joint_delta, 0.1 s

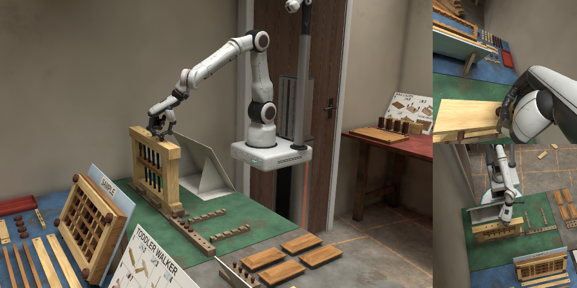R joints -3 2 116 156 -41 -112, 620 -23 1104, 0 0 -100, 87 -50 0, 0, tips 25 57 155, 26 75 157, 9 62 105, -14 57 94, -30 55 84. Torso joints 577. Base. Camera 1351 1583 1595, -52 -81 -29, -84 54 0

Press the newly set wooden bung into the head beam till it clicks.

R499505506488509510500t500500499i501497499m500500497r499500496l500501497 B500500500
